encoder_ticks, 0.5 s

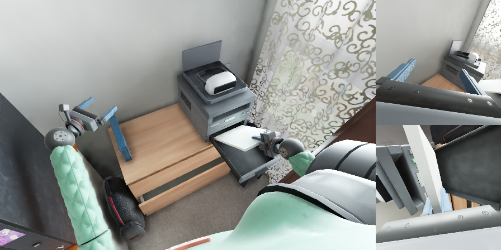R joints -40 28 25 120 43 -38 82, 447 -585 187, 76 -1 -64, -64 0 -76, 12. L joints 9 -6 -2 107 60 -59 123, 788 11 404, 61 -79 -7, -79 -61 -2, 110. Torso joints 905. Camera 124 -41 959, 56 -29 -77, -46 -89 0
1589,2367,2336,3410,2538,1619,2977,12,2154,1975,2028,3268,2735,1375,3449,110,905

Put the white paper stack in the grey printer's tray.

1637,2368,2311,3375,2526,1622,2973,0,2154,1975,2028,3269,2735,1375,3449,110,905
